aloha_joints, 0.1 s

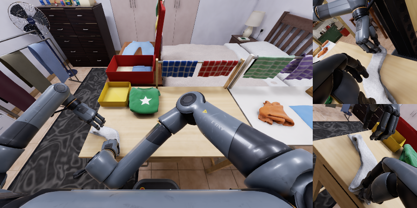R joints 78 -1 -105 107 33 -84 123, 284 227 814, -6 2 -100, 96 28 -5, 0, tips 16 40 125, 24 54 126, 6 53 126, -13 47 121. L joints 8 60 -5 101 105 -101 -90, 421 344 863, -4 -9 -99, 38 92 -10, 45, tips 17 -16 123, 26 -78 125, 6 -78 124, -15 -78 121. Torso joints 650. Base. Head 0 50. Camera 127 0 1400, 64 0 -77, 0 -100 0
[0.137, 1.050, -0.092, 1.764, 1.830, -1.767, -1.571, 0.47, 0.017, -0.016, 0.123, 0.026, -0.078, 0.125, 0.006, -0.078, 0.124, -0.015, -0.078, 0.121, 1.369, -0.022, -1.835, 1.860, 0.576, -1.462, 2.139, 0.00, 0.016, 0.040, 0.125, 0.024, 0.054, 0.126, 0.006, 0.053, 0.126, -0.013, 0.047, 0.121, 0.650, 0.000, 0.000, 0.000, -0.001, 0.872]

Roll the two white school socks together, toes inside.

[0.137, 1.050, -0.092, 1.764, 1.830, -1.767, -1.571, 0.47, 0.017, -0.016, 0.123, 0.026, -0.078, 0.125, 0.006, -0.078, 0.124, -0.015, -0.078, 0.121, 1.357, 0.007, -1.752, 1.831, 0.718, -1.413, 2.018, 0.00, 0.022, 0.080, 0.105, 0.022, 0.030, 0.115, 0.006, 0.039, 0.119, -0.013, 0.047, 0.121, 0.650, 0.000, 0.000, 0.000, 0.000, 0.872]
